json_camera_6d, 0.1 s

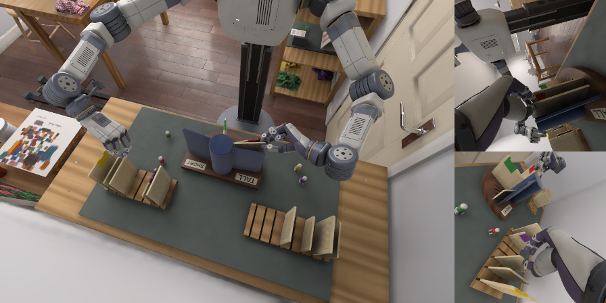R -340 -2 705, -5 75 66, 96 22 -18, 16, tips 15 32 124, 24 62 125, 6 62 125, -10 40 66, -21 39 59. L 119 -25 694, -89 19 41, 0 91 -41, 0, tips 15 -38 125, 24 -52 126, 7 -53 125, -10 -43 56, -22 -42 51. Base. Camera 1678, -1 -45 -89
{"right": {"position": [-0.340, -0.002, 0.705], "rotation": [0.281, -0.620, 0.732, 0.959, 0.220, -0.181], "gripper": 0.016, "thumb": [0.015, 0.032, 0.124], "index": [0.024, 0.062, 0.125], "middle": [0.006, 0.062, 0.125], "ring": [-0.010, 0.040, 0.066], "little": [-0.021, 0.039, 0.059]}, "left": {"position": [0.119, -0.025, 0.694], "rotation": [0.449, 0.364, 0.816, 0.004, 0.913, -0.409], "gripper": 0.000, "thumb": [0.015, -0.038, 0.125], "index": [0.024, -0.052, 0.126], "middle": [0.007, -0.053, 0.125], "ring": [-0.010, -0.043, 0.056], "little": [-0.022, -0.042, 0.051]}, "base": [0.000, 0.000, 0.000]}

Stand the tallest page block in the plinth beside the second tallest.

{"right": {"position": [-0.340, -0.003, 0.705], "rotation": [0.281, -0.620, 0.732, 0.959, 0.220, -0.181], "gripper": 0.016, "thumb": [0.015, 0.032, 0.124], "index": [0.024, 0.062, 0.125], "middle": [0.006, 0.062, 0.125], "ring": [-0.010, 0.040, 0.066], "little": [-0.021, 0.039, 0.059]}, "left": {"position": [0.119, -0.025, 0.694], "rotation": [0.448, 0.365, 0.816, 0.004, 0.912, -0.409], "gripper": 0.001, "thumb": [0.017, -0.056, 0.118], "index": [0.021, -0.042, 0.122], "middle": [0.005, -0.045, 0.120], "ring": [-0.011, -0.043, 0.056], "little": [-0.021, -0.041, 0.051]}, "base": [0.000, 0.000, 0.000]}
